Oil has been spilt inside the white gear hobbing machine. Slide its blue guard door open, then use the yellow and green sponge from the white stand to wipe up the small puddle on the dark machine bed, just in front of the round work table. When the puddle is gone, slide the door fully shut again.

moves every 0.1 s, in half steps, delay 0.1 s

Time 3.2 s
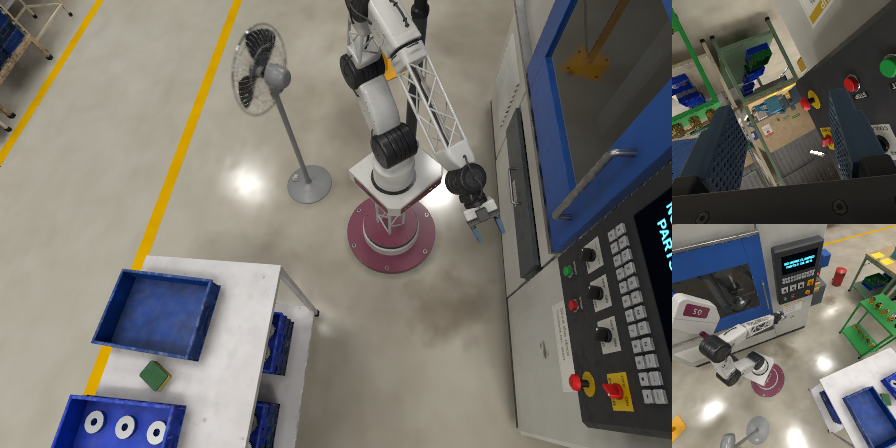C562 R590771371542556429591471530060e504664526

R560516543488444514500e488550511
R560516543488444514500e489550508
R557516542490444513500e496540501
R557516542488444511500e503526490
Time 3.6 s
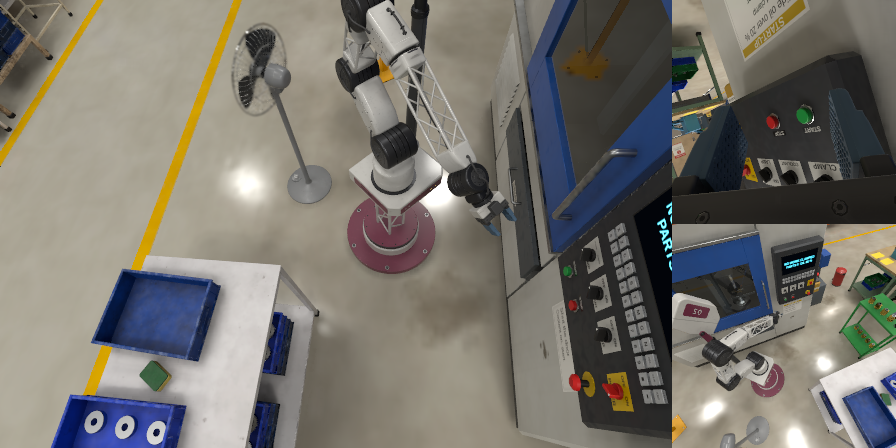C562 R604775381563557447570486570060e501675527

R554514542489442508500e506522485
R554512542490442507500e510518480
R549510538492446506500e512516476
R544510535494452502500
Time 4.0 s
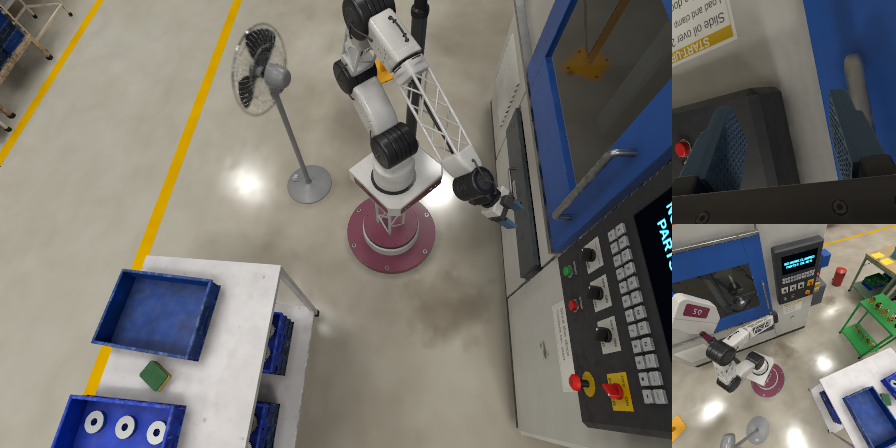C562 R615779390576559472537496593060e503679523

R537508530494458499500
R531506524494464499500
R520502517496476498500
hold
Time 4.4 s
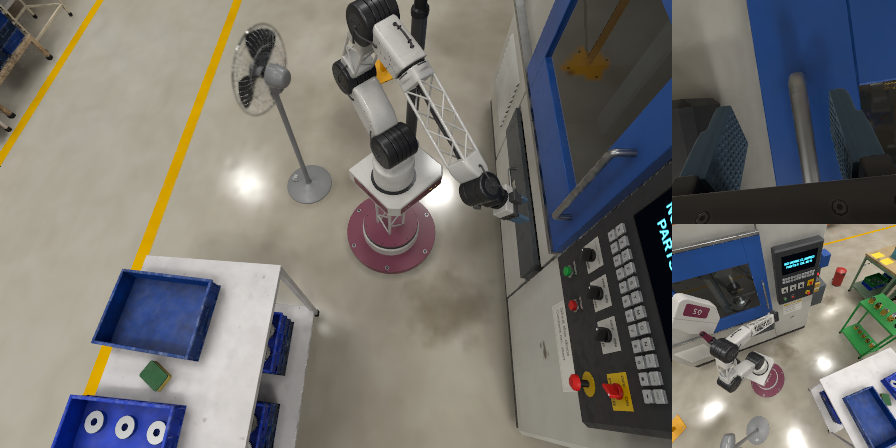C562 R621780396581558489513500599060e505680519

hold
hold
hold
R526498495500498500500
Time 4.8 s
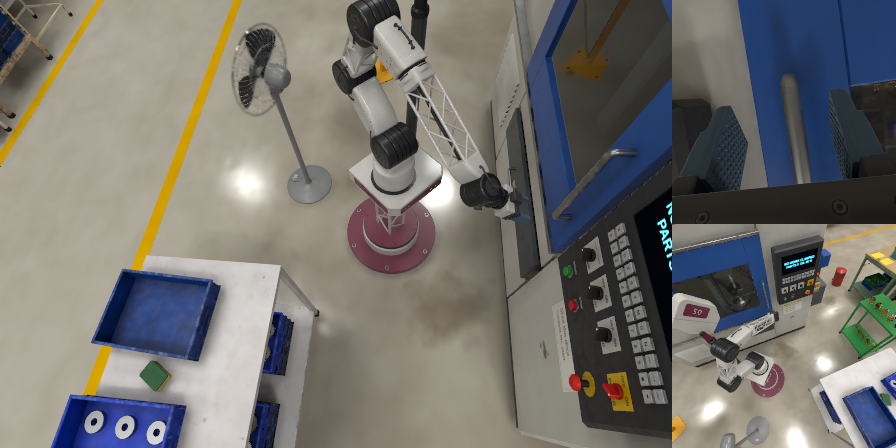C562 R621780396581557490512500599060e505681518

R554496492e512500466
R573496490
R578494491500500497500
R576494491
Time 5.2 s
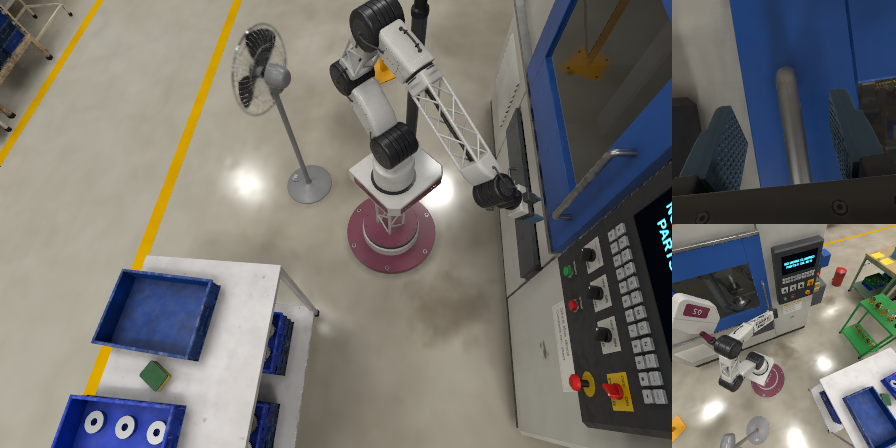C562 R633779394581558491511500599060e508680512

R568496491
R557496492499500498500e520504470
R544496495
R525498496
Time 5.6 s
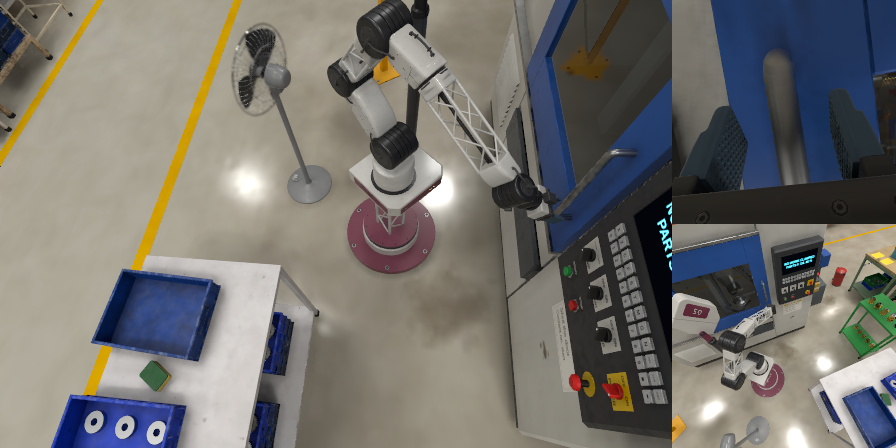C562 R647778393582556491511500599060e514680502

hold
hold
hold
R500500500500502500460
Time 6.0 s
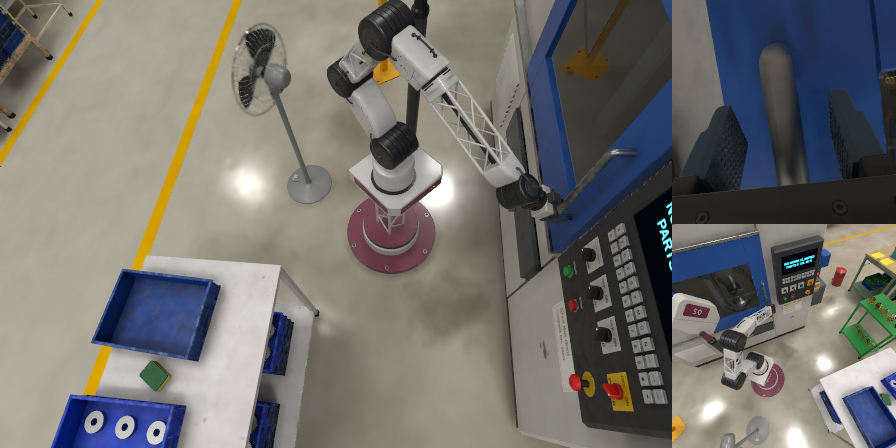C562 R648778393582556491511500599060e515680502

R500500500500502500460
R500498500500500500460
R500500500500500500460
R500500500500500500460
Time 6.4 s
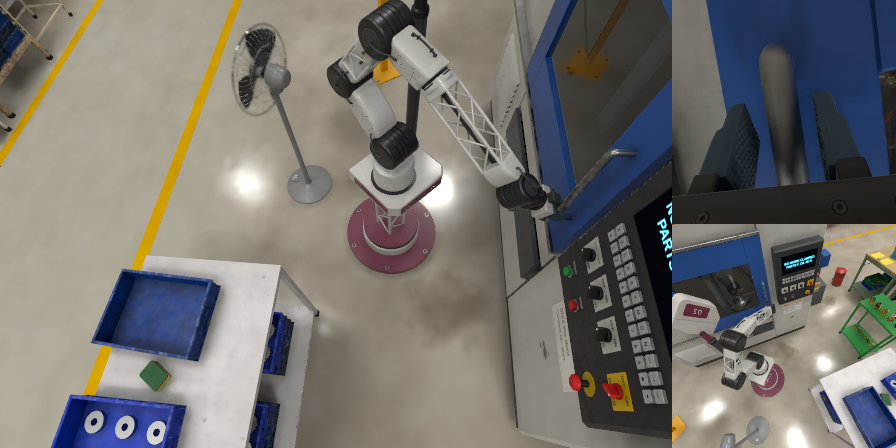C562 R648778393582556490512500599027e515680502

hold
hold
hold
R500500507
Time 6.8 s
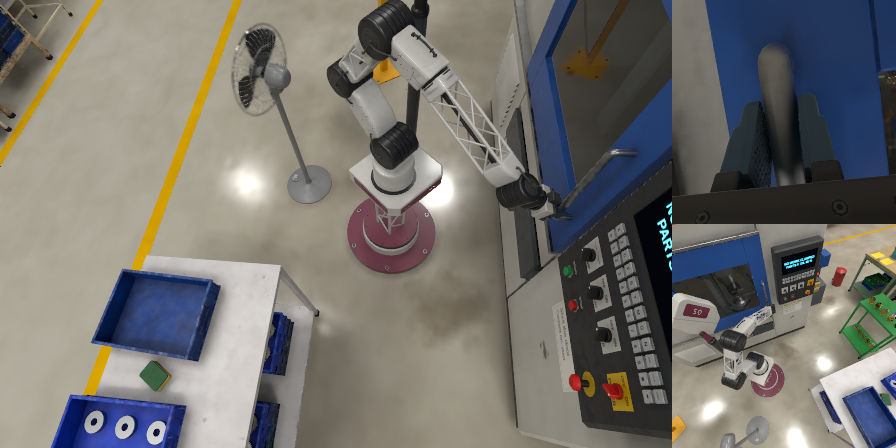C562 R648778393582556490512500599022e514680502

R504500525
R505500546
R508500564
R509500578e460506530
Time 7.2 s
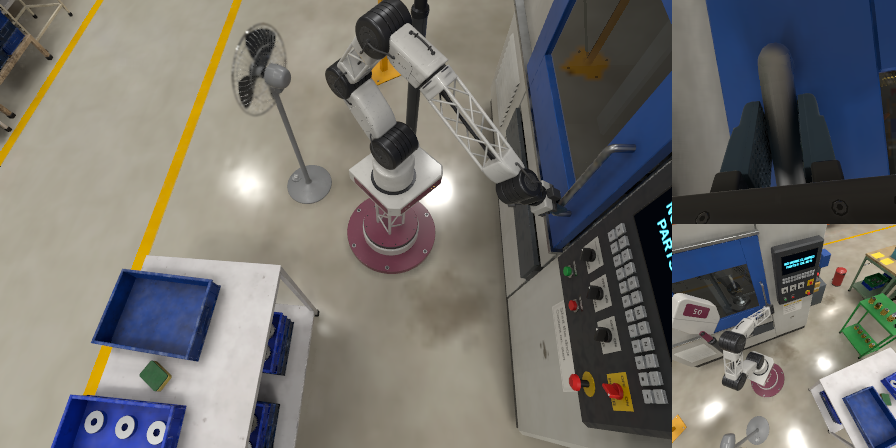C562 R649778400582556489513500599022e511679505

R511500587e454508532
R512500599
R513500608
R513500613
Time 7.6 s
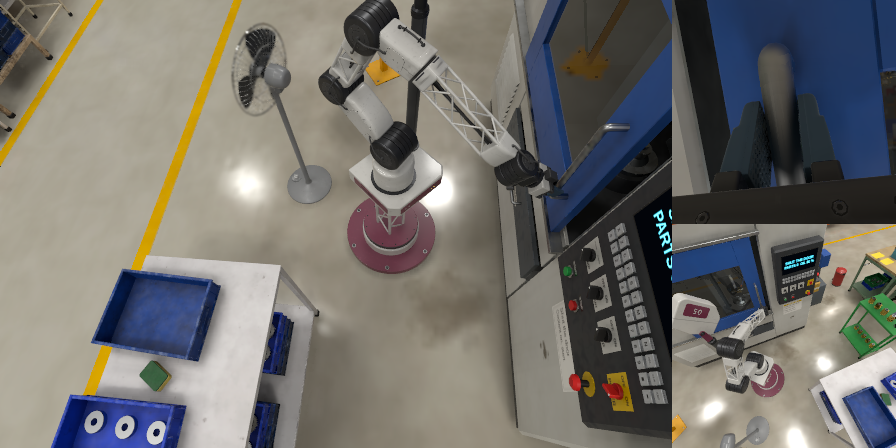C562 R651778415582556489514500599022e504680509

R514500615e441504512
R514500615
R515500616
R515500616
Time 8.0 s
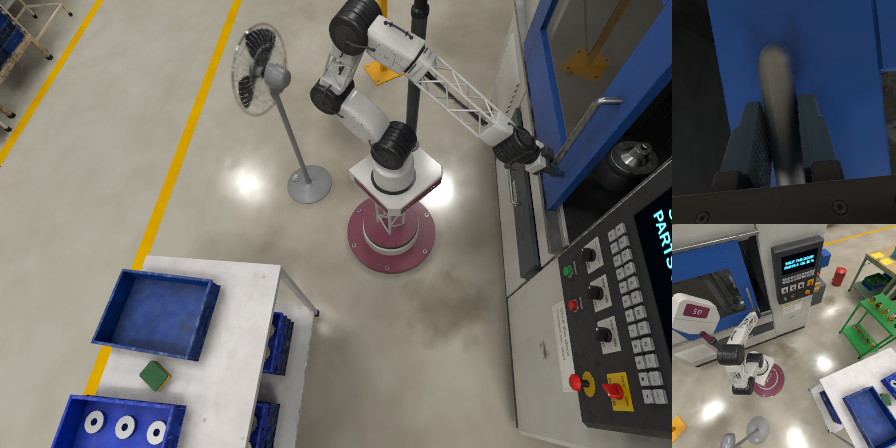C562 R654778438582556488514500599022e492679512

R514500615
R514500615
R514500612
R513500610
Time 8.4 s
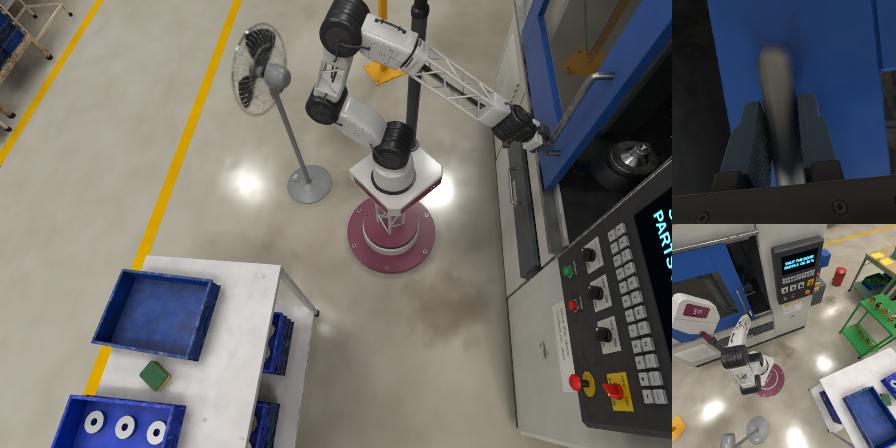C562 R657778463582556488514500599022e483675505

R513500610
R513500610
R513500610
R515500609e520480460
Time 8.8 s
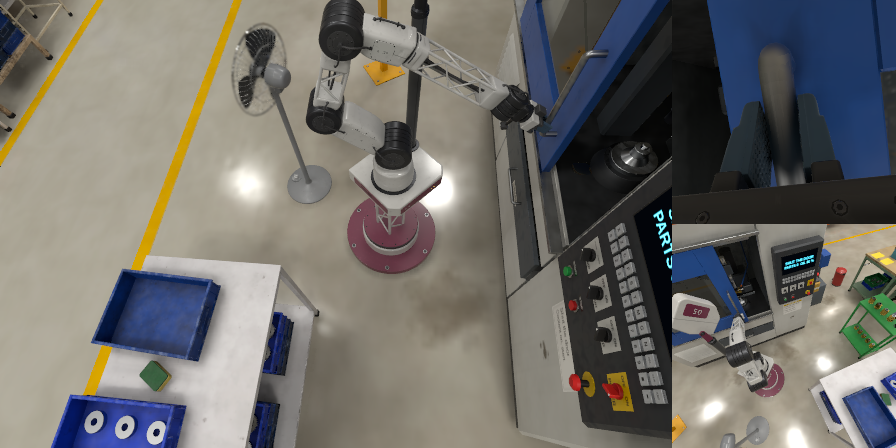C562 R659778485582556488514500599022e483671496

R513500610e528478464
R513500610e536478468
R514500612e542480473
R515500609e544484479
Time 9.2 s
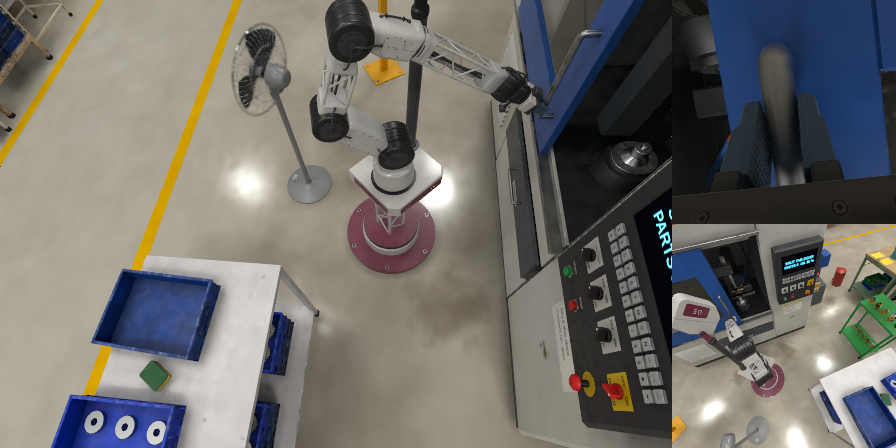C562 R662778507582556488514500599022e490667490

R514500602e545488486
R511500592e544488492
R510498580e540490497
R509498568e534494499
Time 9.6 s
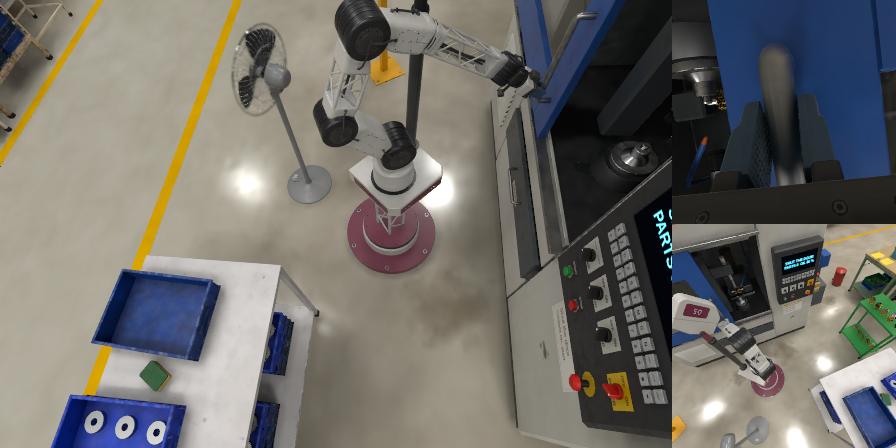C562 R664778525582556489514500599022e499665487

R508498557e528496501
R507498545e521496502
R505498526e511498502
Re503500500
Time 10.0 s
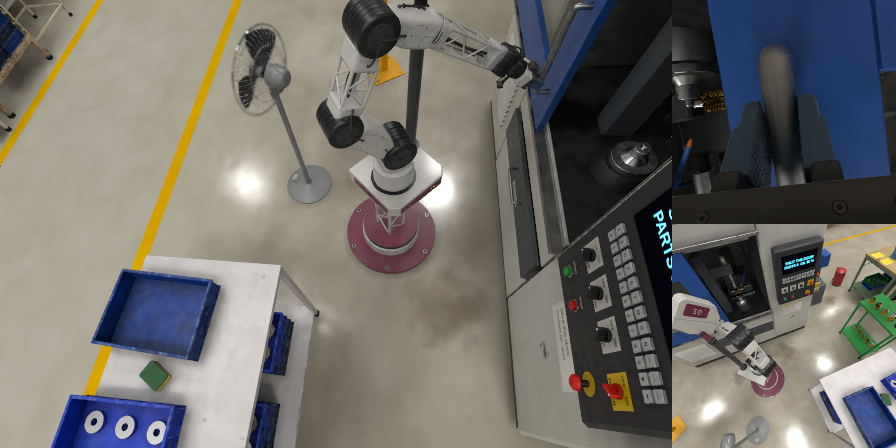C562 R665778534582556489513500599022e504664488

hold
hold
R501498502500496500540
R500498503500498500540
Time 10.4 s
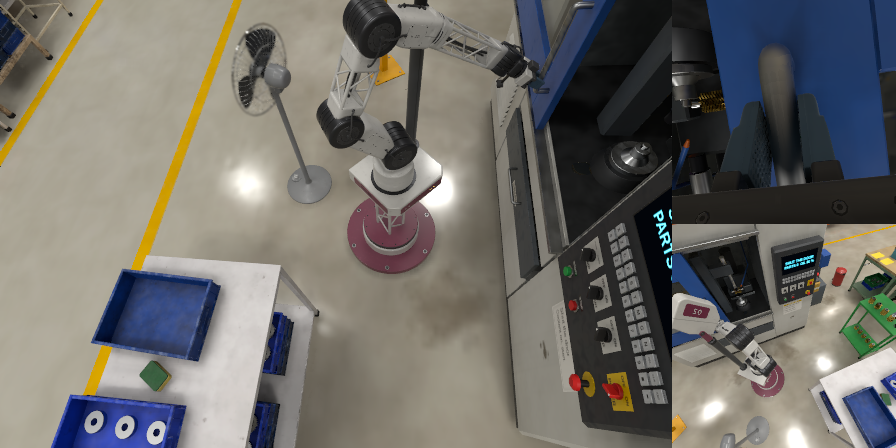C562 R665778534582556490513500599022e504664488

R498498501499498498540
R494498502499498498540
R484502502500498500540
R472500503500500500539
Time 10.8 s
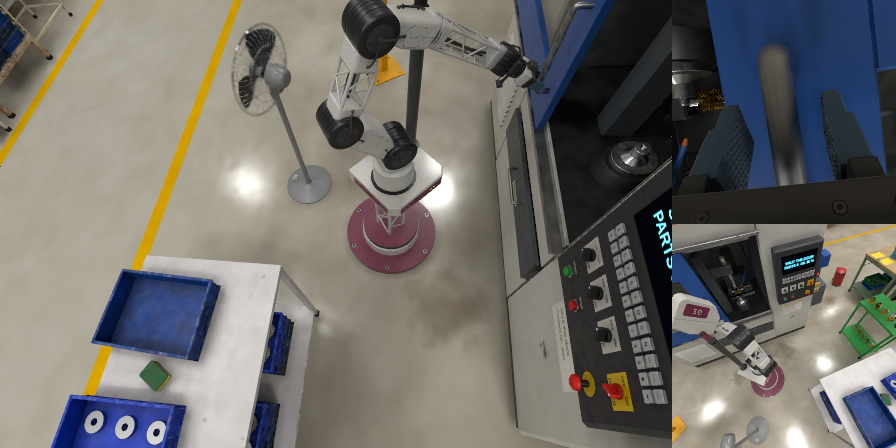C562 R663778534582556490512500599062e502664487

R454498505500500500500
R438496504
R423498491500498500500e434498462
R414496472498498501500e419500456
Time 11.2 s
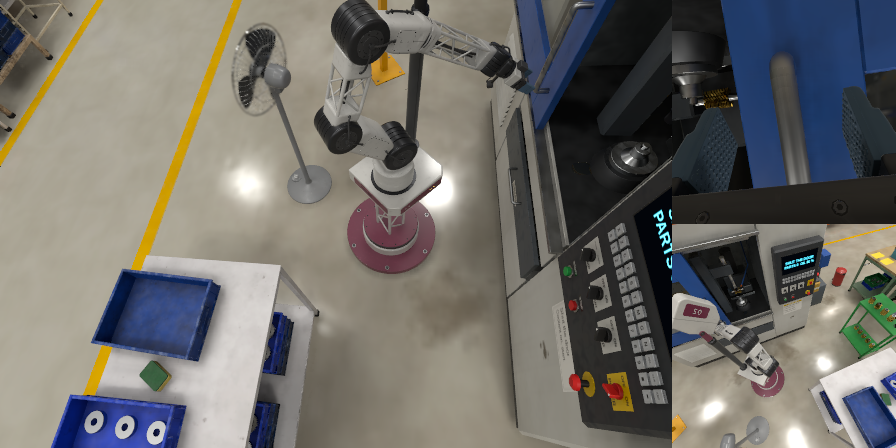C562 R651777534583556490511500599090e492665481

R423500435497504502500e412502466
R441500402495510504500e412504486
R459504383495516506500
R475504381493518508500
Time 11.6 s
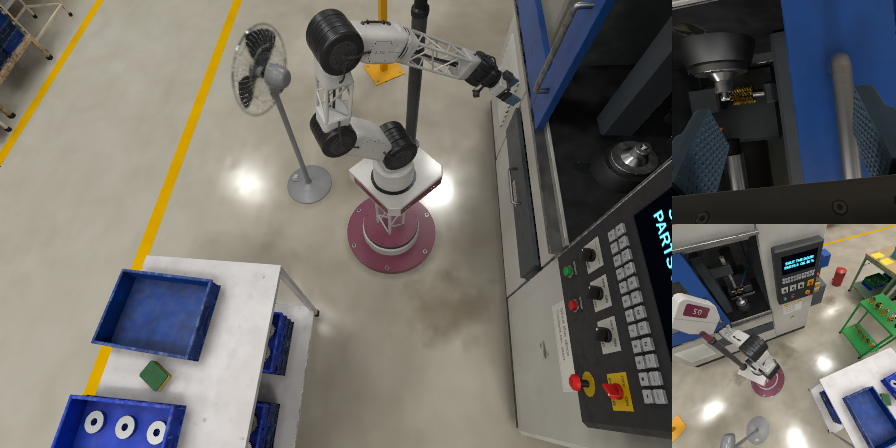C562 R638778517580557484517503599090e474665477

R485504384492516506500
R487504387490516507500
R486504388490516507500
R484504389492518506500
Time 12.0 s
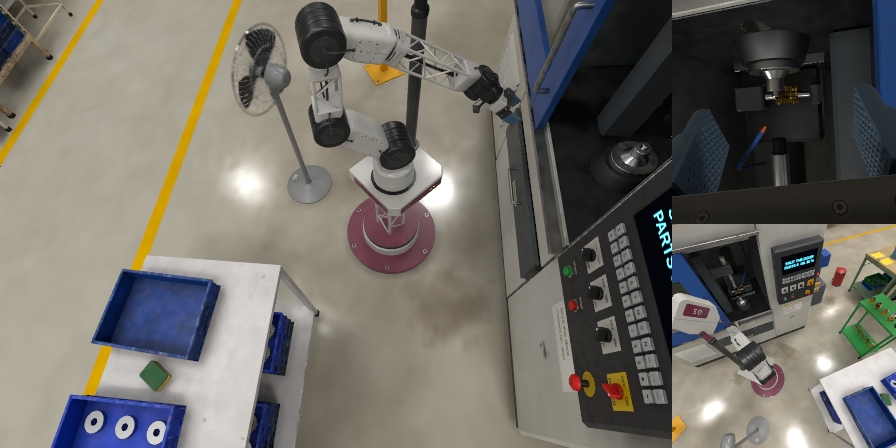C562 R635778496576560474526509596090e468665484

R487504390492518506500e501484557
R487504390492518509500
R486504388490518507500
R486504388490520507500
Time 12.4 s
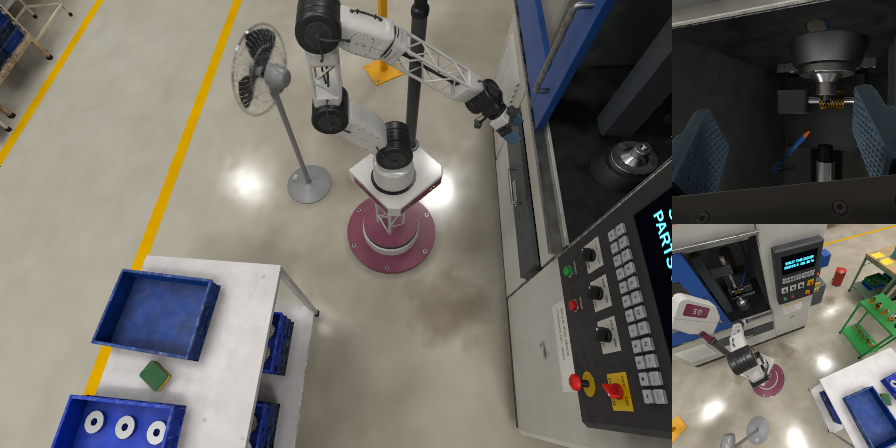C562 R632779470569561461537517591090e468661498

R483504385492522506500
R481502382492522506500
R477502380492522506500
R474504382490524507500e551488534
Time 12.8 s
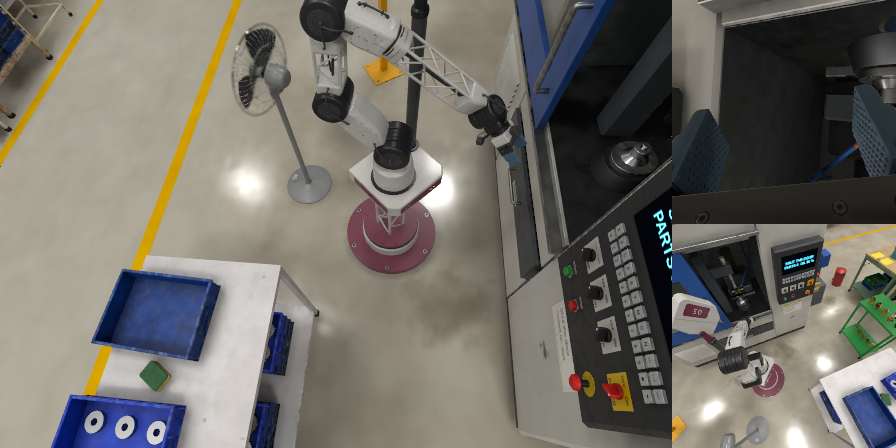C562 R628780446559562448549523584090e474660509

R469504383492524509500
R465504381493524508500
R460504377493524508500
R455502377492524509500
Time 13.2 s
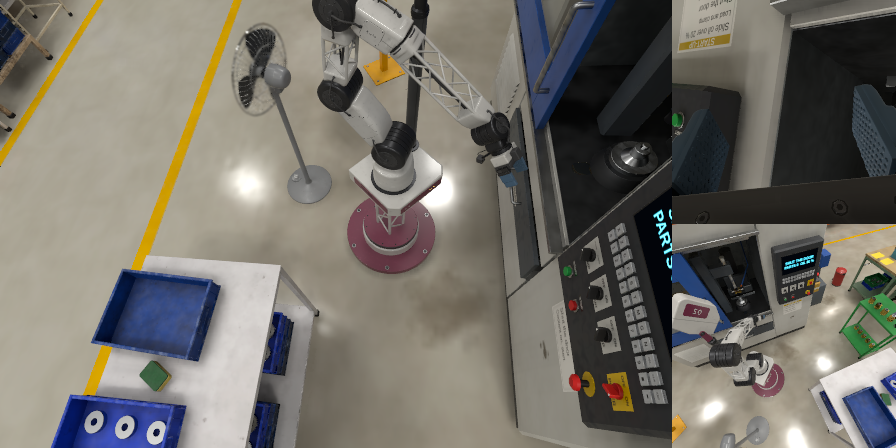C562 R622781425548562438559529575090e483658513

R447504377493526510500
R443504378494526509500e566488495
R436504378494526509500e564488489
R428504381494524512500e561490484
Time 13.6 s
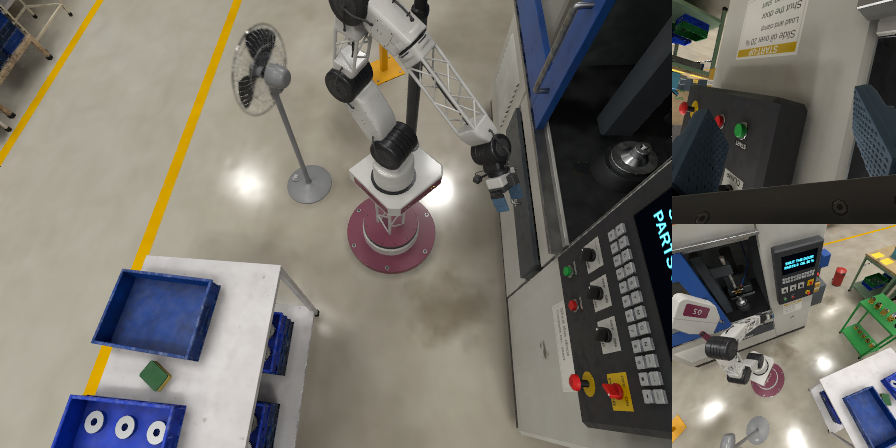C562 R611782400533562429569536563090e495657514

R422504386494524512500e557492479
R416504388496524511500e554492475
R411504392497526512500e550494470
R406506398498524514500e546494465
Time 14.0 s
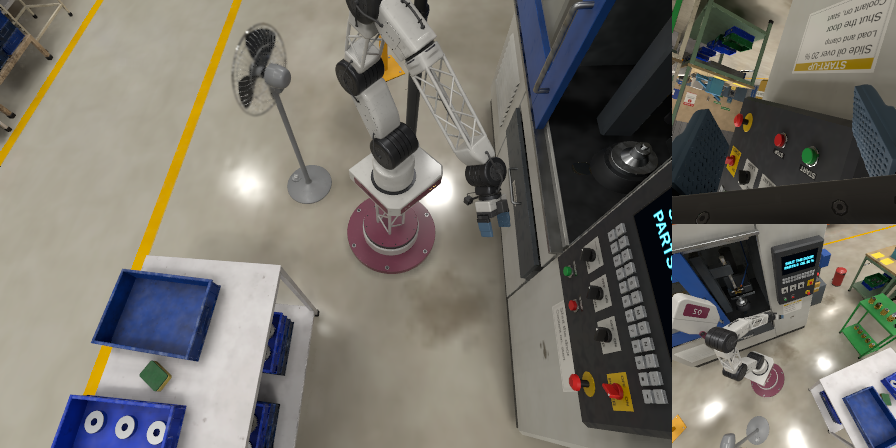C562 R594782376516562423575543550090e507655511

R402504403498524514500e542494463
R394504409498524514500e537494460
R389504413500522513500e533494458
R386504418501522514500e529494456
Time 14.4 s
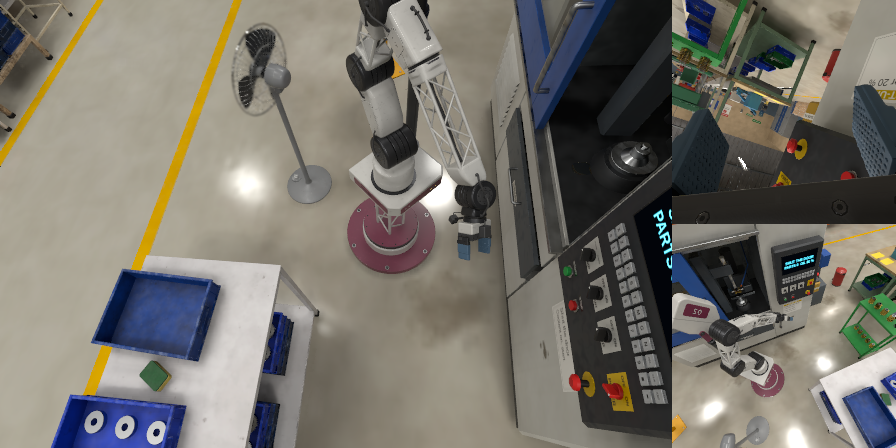C562 R570783355496562422578551536090e517653502

R383506425501522514500e525494454
R384506432501520514500
R387502440502518513500
R394502449504518515500
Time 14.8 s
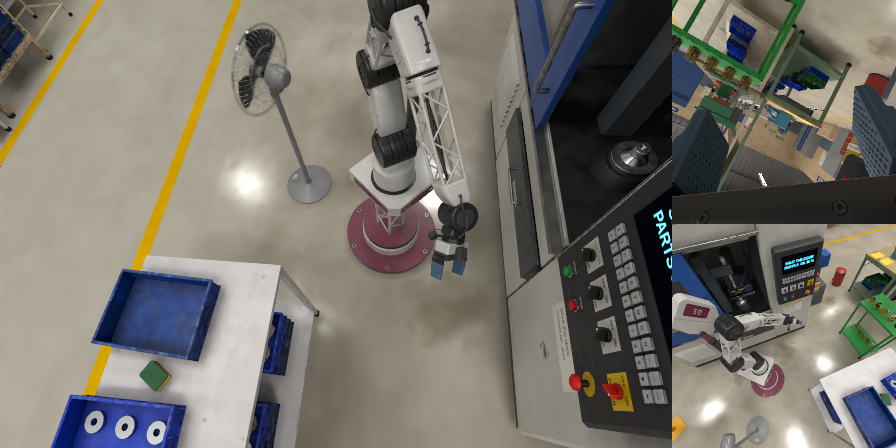C562 R547784341479562424577558527090e521652493

R417502463503514510500
R454504479502508506500
hold
hold
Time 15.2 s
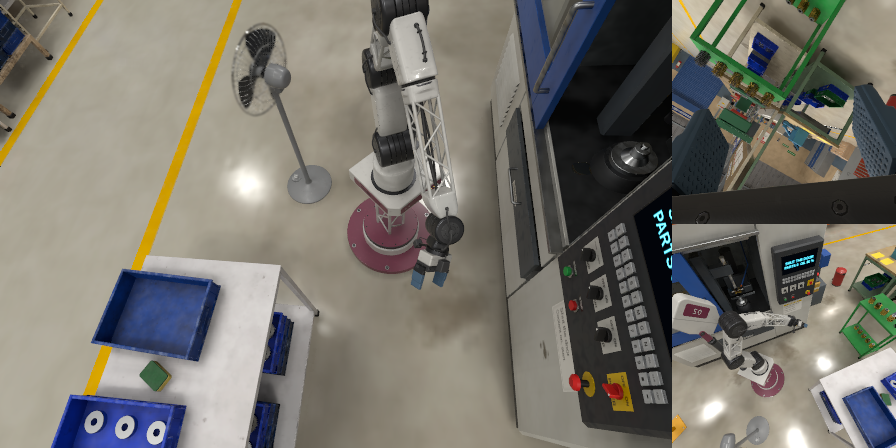C562 R536785336472562427575562523090e522652488

hold
R462500486501504504500
R424502472504510509500
R395504464507514512500
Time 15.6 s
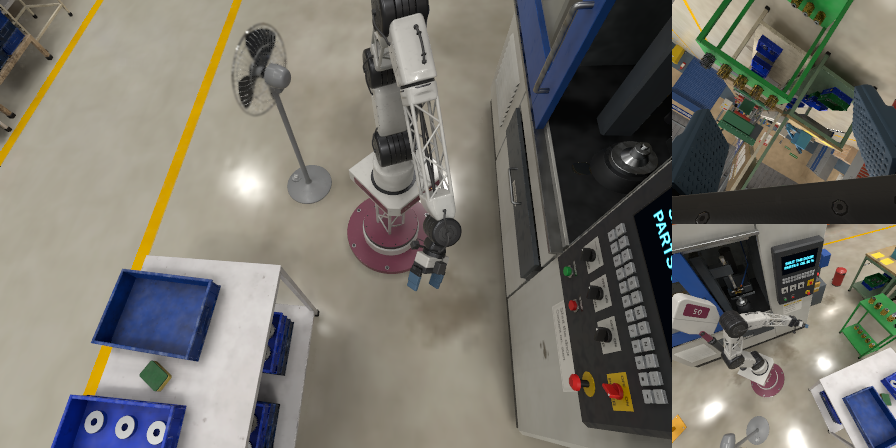C562 R528785333467562429574564521090e522652485

R382504463506514515500e499494448
R372504463509514516500
R369504466510514517500
R368502467514512519500
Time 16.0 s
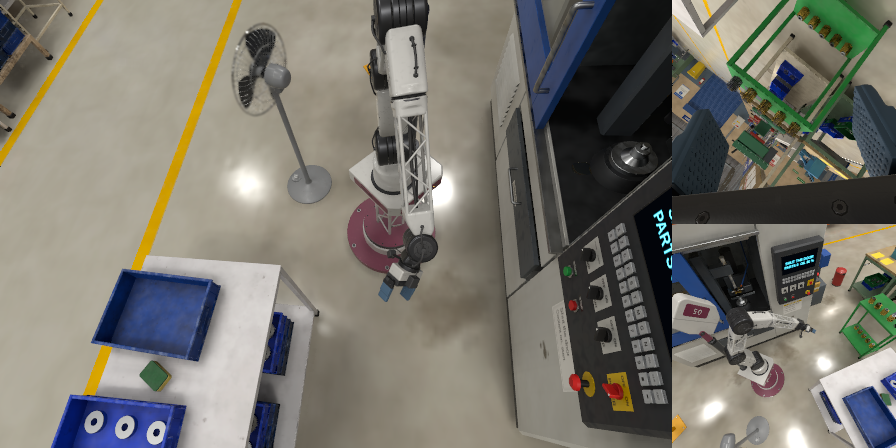C562 R506786327456562435570569519090e522651477

R368502467516510521500
R368502467518510521500
R368504467521508522500
R369504466524506522500
